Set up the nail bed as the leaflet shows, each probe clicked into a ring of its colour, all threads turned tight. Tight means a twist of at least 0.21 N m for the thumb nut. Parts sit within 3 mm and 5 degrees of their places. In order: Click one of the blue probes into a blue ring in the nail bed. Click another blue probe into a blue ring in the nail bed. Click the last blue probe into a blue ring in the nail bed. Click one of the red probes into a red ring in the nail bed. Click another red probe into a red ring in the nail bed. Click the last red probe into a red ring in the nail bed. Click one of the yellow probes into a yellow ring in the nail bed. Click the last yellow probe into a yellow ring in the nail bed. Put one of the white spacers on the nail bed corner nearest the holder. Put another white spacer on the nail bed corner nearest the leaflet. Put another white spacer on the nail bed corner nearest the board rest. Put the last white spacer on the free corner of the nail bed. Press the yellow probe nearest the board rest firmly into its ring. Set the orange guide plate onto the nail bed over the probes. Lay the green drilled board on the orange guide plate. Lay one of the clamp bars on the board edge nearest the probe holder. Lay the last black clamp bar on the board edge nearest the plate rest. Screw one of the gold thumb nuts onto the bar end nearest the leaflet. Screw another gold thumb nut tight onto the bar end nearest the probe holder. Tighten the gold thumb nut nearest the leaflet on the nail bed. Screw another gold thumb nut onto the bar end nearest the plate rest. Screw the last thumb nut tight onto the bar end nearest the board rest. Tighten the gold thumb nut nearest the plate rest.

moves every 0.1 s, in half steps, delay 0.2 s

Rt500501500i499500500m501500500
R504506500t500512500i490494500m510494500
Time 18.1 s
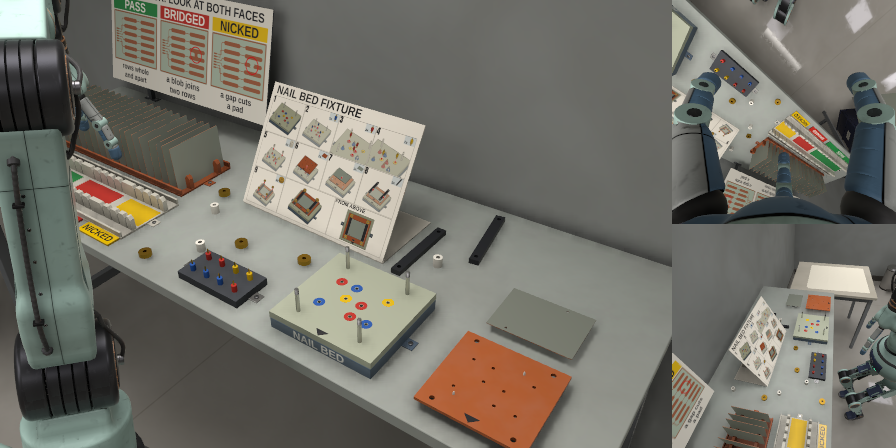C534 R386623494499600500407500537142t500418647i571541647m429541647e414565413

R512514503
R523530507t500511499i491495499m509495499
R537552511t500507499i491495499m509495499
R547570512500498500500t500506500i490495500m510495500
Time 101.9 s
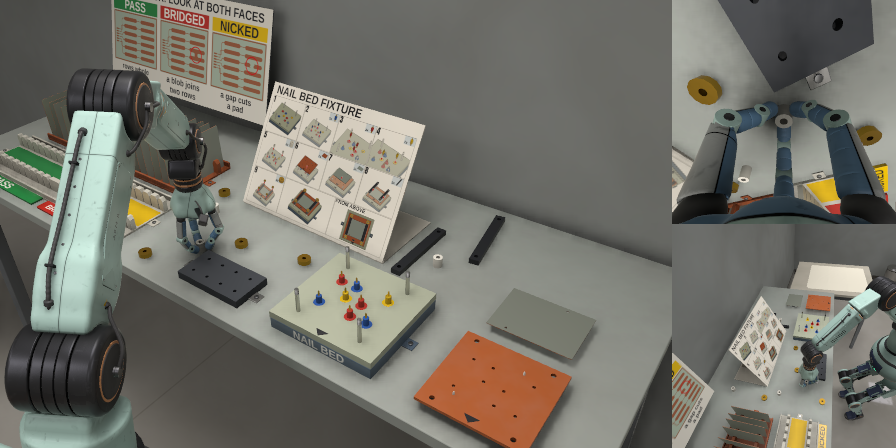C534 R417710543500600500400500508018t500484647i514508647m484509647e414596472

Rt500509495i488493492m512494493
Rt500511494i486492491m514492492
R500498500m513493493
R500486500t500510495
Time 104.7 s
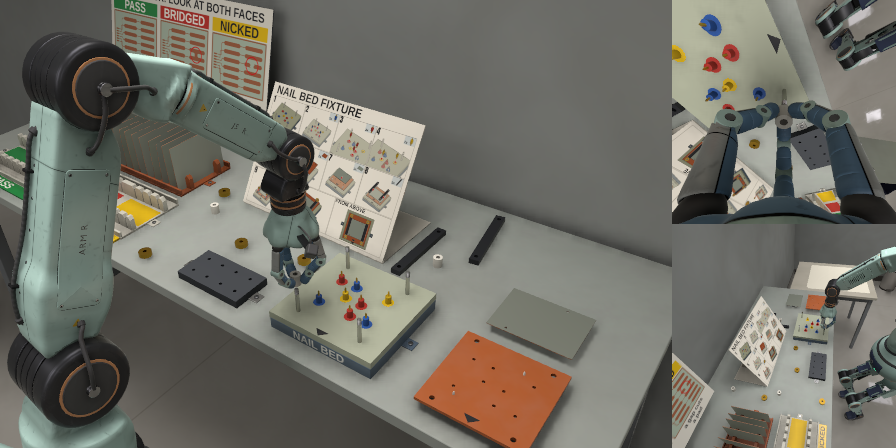C534 R475684479500600500400500508014t500485646i512507646m486508646e423570430

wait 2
R500508500
R500514500
R500518500
R498520500502500498500
R498528500
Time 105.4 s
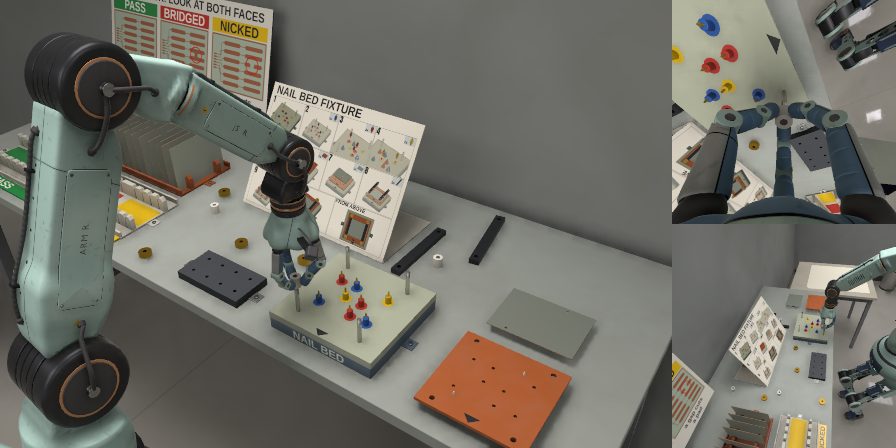C534 R475686479500600500400500508014t500485646i512507646m486508646e424571431

R500538500
R500546500
R500550500i487492493
R500538500
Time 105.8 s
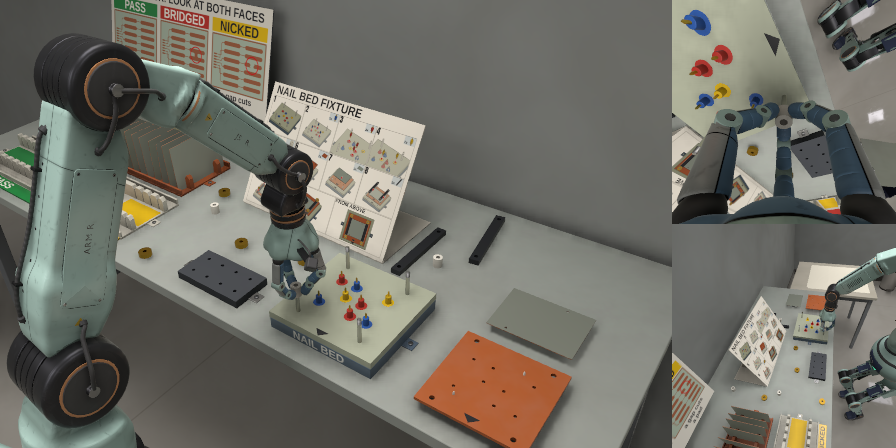C534 R475692479501600501400501508014t500485646i512507646m486508646e426572433

R500524500
R500512500
hold
hold
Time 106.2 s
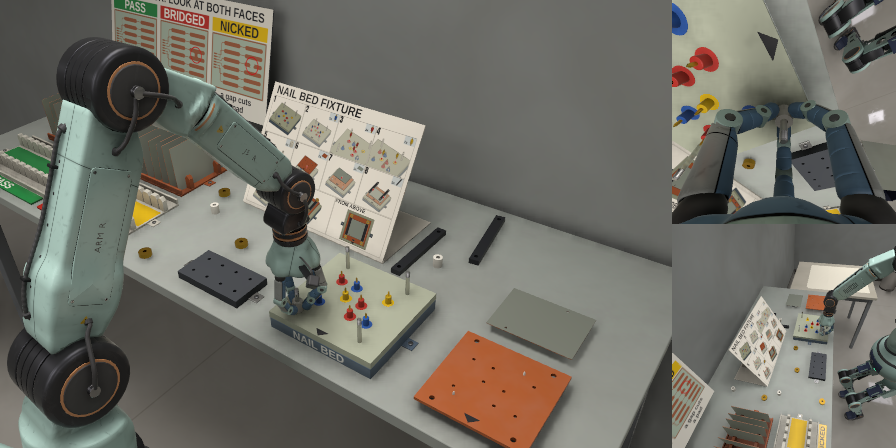C534 R475700479501600501400501508014t500485646i513507646m486508646e430575437

Rt500505498i493496496m506497497
R500500500t500501500i499500500m501500500
Rt500498500i502501500m498501500
Rt500496500i503502500m496502500
Rt500493500i506504500m494503500
Rt500493500i507504500m494503500
Rt500496500i505503500m497502500
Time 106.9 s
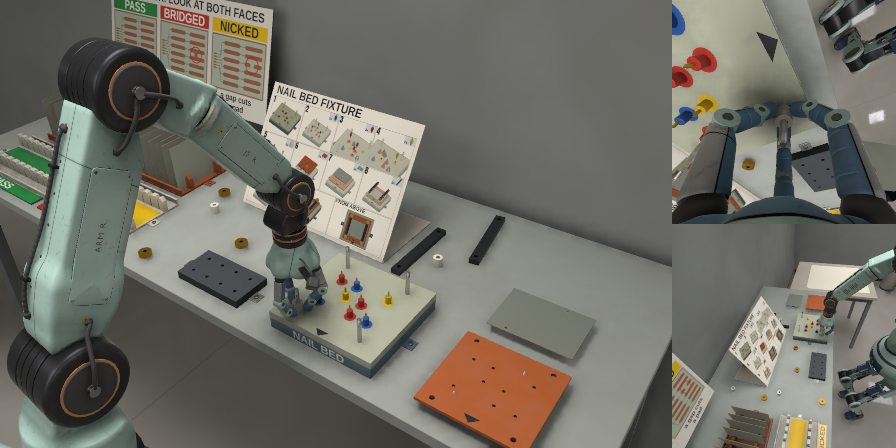C534 R474700479501600501400501508020t500482646i515508646m484509646e430575437

hold
R500498500
R500496500
R500484500
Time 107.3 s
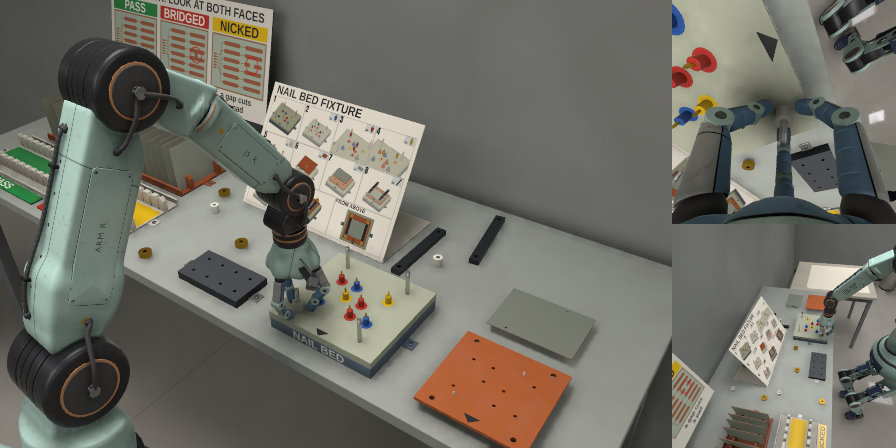C534 R474700479501600501400501508031t500477646i521511646m479512646e430575437

R500466500
R500446500
R500432500
R500438500
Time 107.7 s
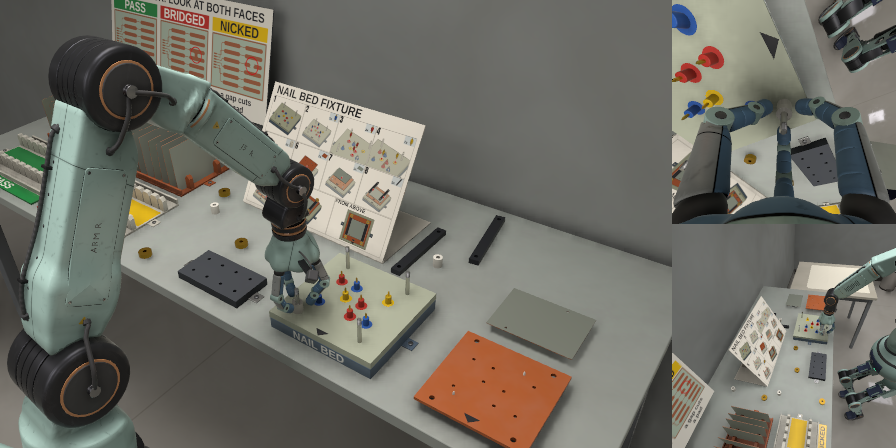C534 R475695479501600501400501508031t500477646i521512646m480512646e428573435

R500456500
R500476500
hold
hold
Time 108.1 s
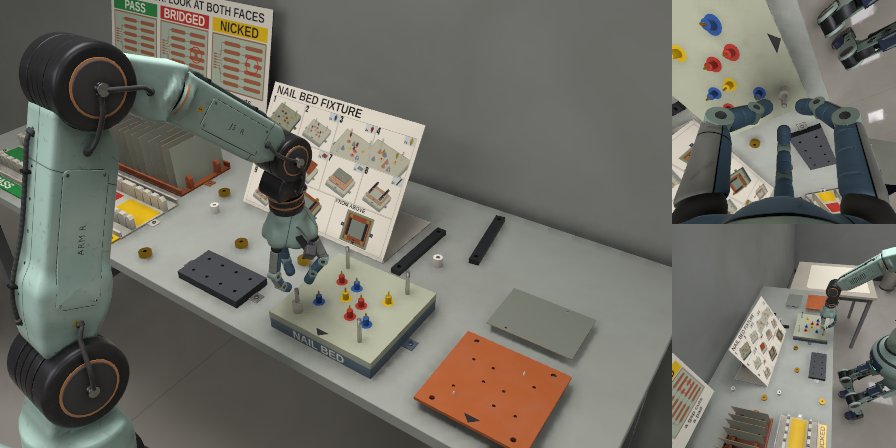C534 R474684479501600501400501508031t500477646i521512646m480512646e423570430

R500500500
hold
B501501499
B505505497
B510510493
B515516489
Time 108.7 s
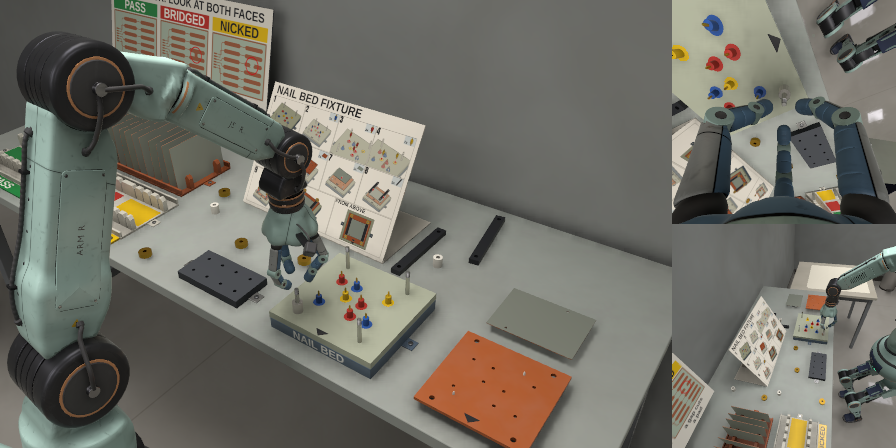C534 R475683479501600501400501508031t500477646i521512646m480512646e422570429

B520520485
B525525482
B528528480
B531531478
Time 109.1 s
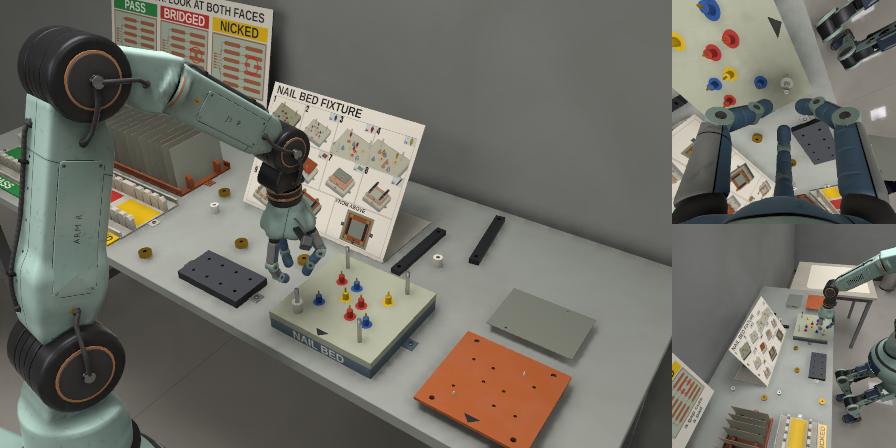C534 R473683485501600501401501511031t500477646i521512646m480512646e419570437

B533533476
B535534475
B536535474
B536535474
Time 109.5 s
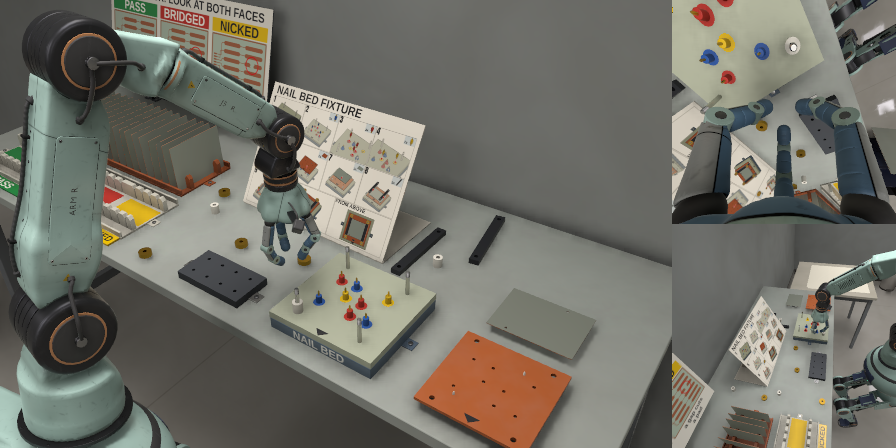C534 R471683498501600501402501518031t500477646i521512646m480512646e414570454

B534534475
B533533475
B531531477
B528528480
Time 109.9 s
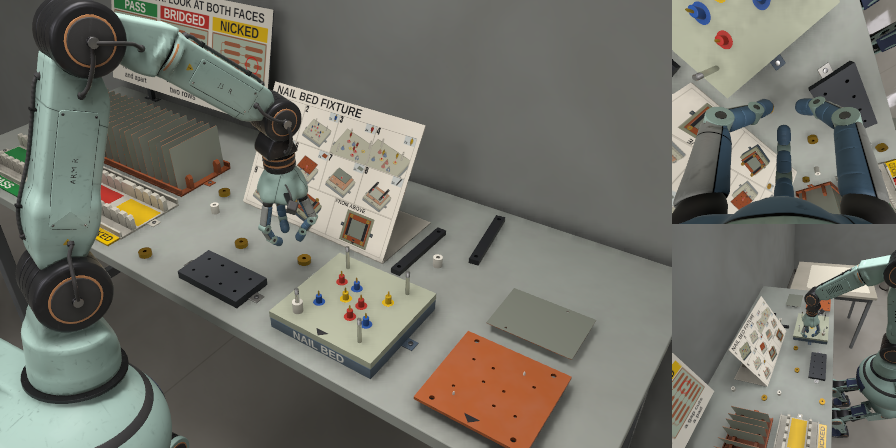C534 R469683513501600501403501525031t500477646i521512646m480512646e409570473

B524524483
B520520485
B515515489
B510510493
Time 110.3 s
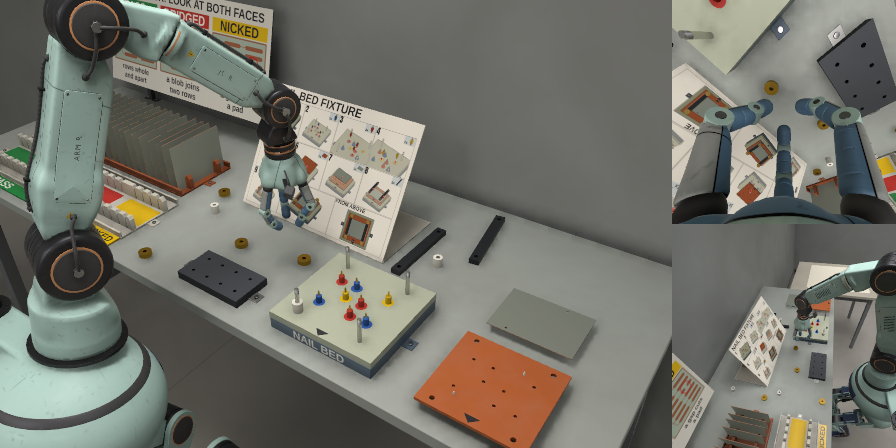C534 R469683526501600501405501531031t500477646i521512646m480512646e406570489

B504505497
hold
hold
hold
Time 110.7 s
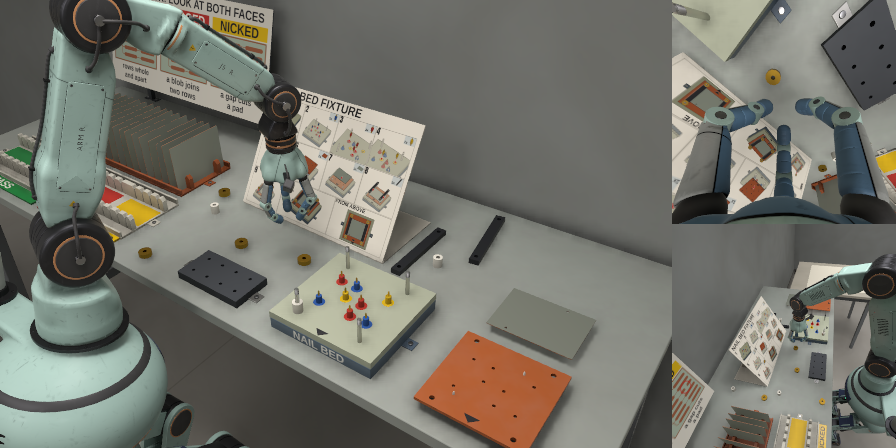C534 R469683530501600501406501534031t500477646i521512646m480512646e406570496

hold
hold
hold
R493500507
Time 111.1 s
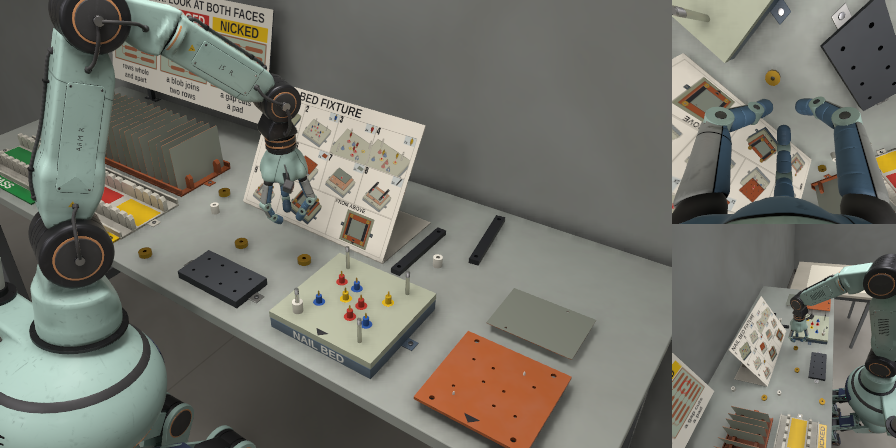C534 R469683530501600501406501534031t500477646i521512646m480512646e406570495

R482500518
R465506536
R451512550
R440516561
